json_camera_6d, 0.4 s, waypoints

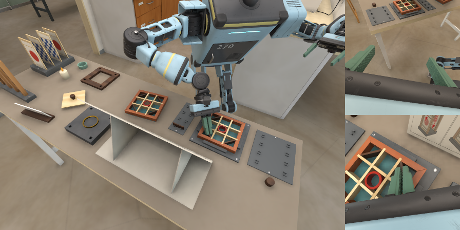R 149 68 725, 18 98 10, -96 20 -19, 4. L 680 -264 808, -71 70 6, -48 -54 69, 110. Base. Camera 623, 1 -66 -75
{"right": {"position": [0.149, 0.068, 0.725], "rotation": [0.209, 0.063, -0.976, -0.961, 0.199, -0.193], "gripper": 0.004}, "left": {"position": [0.680, -0.264, 0.808], "rotation": [-0.518, -0.462, -0.720, -0.475, -0.544, 0.691], "gripper": 0.110}, "base": [0.000, 0.000, 0.000]}

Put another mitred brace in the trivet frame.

{"right": {"position": [0.149, 0.069, 0.727], "rotation": [0.212, 0.072, -0.975, -0.960, 0.200, -0.194], "gripper": 0.019}, "left": {"position": [0.680, -0.264, 0.808], "rotation": [-0.518, -0.464, -0.719, -0.475, -0.542, 0.693], "gripper": 0.110}, "base": [0.000, 0.000, 0.000]}
